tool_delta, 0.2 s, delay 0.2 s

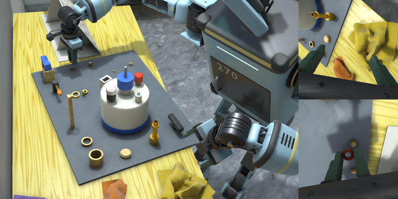R -271 1018 1374, 0 100 0, -60 0 80, 23. L 192 881 770, -32 85 41, 53 53 -67, 90. Base. Camera 1911, 4 67 74, 100 -6 0

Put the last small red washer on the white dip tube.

R494430429500500482494 L500500500 B500500500
